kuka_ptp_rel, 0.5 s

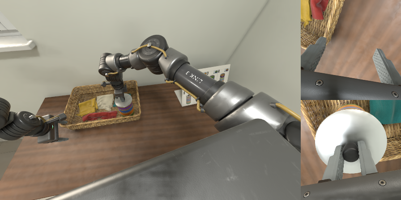R joints 92 -13 -121 55 -65 19 80, 587 19 206, 0 0 -100, 99 -15 0, 24. L joints 101 56 -119 129 -62 -21 69, 444 339 242, 26 -4 -97, -97 -3 -26, 80. Torso joints 887. Base. Camera 121 -23 773, 56 -19 -81, -32 -95 0

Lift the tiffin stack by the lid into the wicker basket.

R: PTP_REL {A1 -0.62, A2 -0.26, A3 -0.39, A4 -0.82, A5 0.30, A6 0.02, A7 -0.36}
R: GRIP(0.0)
L: PTP_REL {A1 -0.05, A2 -0.07, A3 0.02, A4 -0.23, A5 0.06, A6 0.11, A7 -0.15}
